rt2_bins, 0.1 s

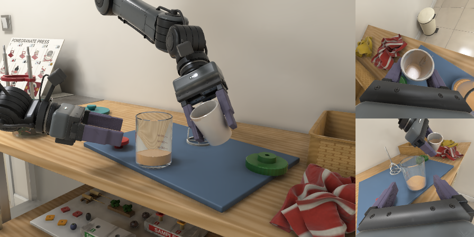R 231 70 88, 60 76 -24, 78 -62 0, 94. L 420 154 116, 60 -27 -75, -78 -40 -48, 58. Base. Camera 724 -308 275, -63 74 -25, 75 66 3

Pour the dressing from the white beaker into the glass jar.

0 128 128 128 128 128 128 0 136 128 123 110 133 147 128 128 128 128
